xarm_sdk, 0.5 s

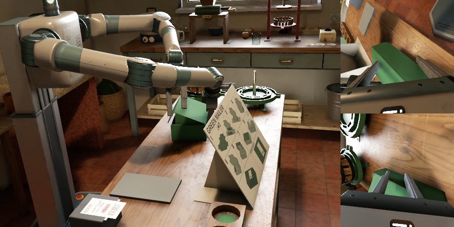R 721 20 57, -6 50 -86, -1 -87 -50, 50. L 566 3 97, 6 -61 -79, -58 63 -52, 128. Base. Camera 784 -1560 747, -15 91 -39, 99 13 -7
right.set_servo_cartesian([720.6, 20.5, 56.6, -150.0, 3.2, 1.1])
right.set_gripper_position(331)
left.set_servo_cartesian([565.5, 3.5, 96.9, -146.5, -18.0, -149.0])
left.set_gripper_position(850)
base.move(0.0, 0.0, 0.0)

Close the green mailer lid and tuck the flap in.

right.set_servo_cartesian([717.9, 20.3, 56.8, -150.0, 3.6, 1.8])
left.set_servo_cartesian([594.4, -5.0, 125.8, -155.5, -12.1, -146.9])
